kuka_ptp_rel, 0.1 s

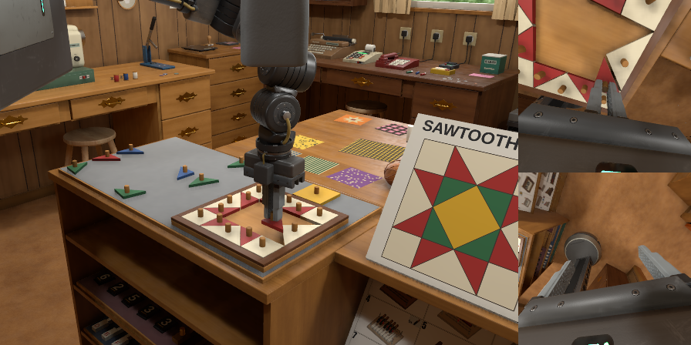R joints -17 138 22 112 -67 40 138, 425 -434 1302, 0 0 -100, 0 -100 0, 110. L joints 74 31 -105 99 -69 -17 29, 468 222 880, 0 0 -100, 80 -60 0, 11. Torso joints 864. Base. Camera 416 -657 1318, 3 93 -37, 100 -3 0

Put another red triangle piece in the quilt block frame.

R: PTP_REL {A1 0.08, A2 0.00, A3 0.04, A4 0.10, A5 -0.02, A6 0.01, A7 0.09}
L: PTP_REL {A1 -0.25, A2 -0.03, A3 -0.07, A4 -0.24, A5 0.26, A6 -0.17, A7 -0.24}
L: GRIP(0.0)
